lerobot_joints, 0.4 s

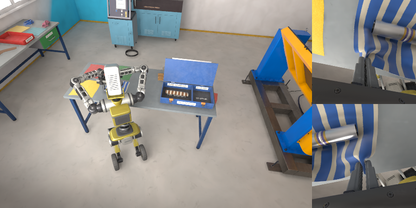R joints 122 30 -103 114 -55 80 108, 320 -59 86, -14 7 -99, -50 -87 1, 9. L joints 123 22 -113 95 -55 88 33, 404 86 87, -14 8 -99, -50 -87 0, 2. Torso joints 232. Base. Camera -1125 105 1386, 63 -27 -73, -37 -93 2
{"right_j1.pos": 121.9, "right_j2.pos": 29.6, "right_j3.pos": -103.4, "right_j4.pos": 114.4, "right_j5.pos": -54.6, "right_j6.pos": 79.6, "right_j7.pos": 108.2, "right_grip.pos": 8, "left_j1.pos": 123.2, "left_j2.pos": 22.3, "left_j3.pos": -112.9, "left_j4.pos": 94.7, "left_j5.pos": -54.6, "left_j6.pos": 87.6, "left_j7.pos": 33.1, "left_grip.pos": 2, "t1.pos": 232.0, "forward.pos": 0.0, "left.pos": 0.0, "turn_left.pos": 0.0}

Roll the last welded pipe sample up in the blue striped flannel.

{"right_j1.pos": 119.1, "right_j2.pos": 32.4, "right_j3.pos": -103.2, "right_j4.pos": 106.0, "right_j5.pos": -52.5, "right_j6.pos": 84.7, "right_j7.pos": 98.9, "right_grip.pos": 7, "left_j1.pos": 119.5, "left_j2.pos": 13.4, "left_j3.pos": -112.4, "left_j4.pos": 78.0, "left_j5.pos": -52.5, "left_j6.pos": 95.0, "left_j7.pos": 26.9, "left_grip.pos": 0, "t1.pos": 232.0, "forward.pos": 0.0, "left.pos": 0.0, "turn_left.pos": 0.0}
